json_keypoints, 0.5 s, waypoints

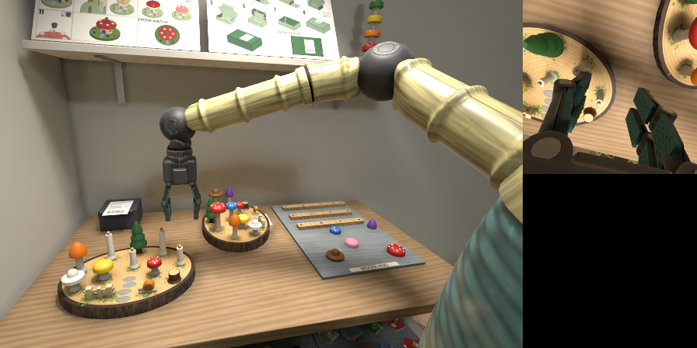R 797 135 163, 0 1 -100, -19 -98 -1, 58. Base. Camera 99 239 480, 86 -42 -29, -42 -90 4
{"arm": {"points": [796.2, 134.5, 283.3, 804.2, 173.7, 163.6, 789.2, 96.9, 163.1]}, "base": [0.0, 0.0, 0.000]}

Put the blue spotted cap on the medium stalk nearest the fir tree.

{"arm": {"points": [786.3, -59.0, 263.6, 793.5, -20.4, 143.7, 778.5, -97.2, 143.6]}}
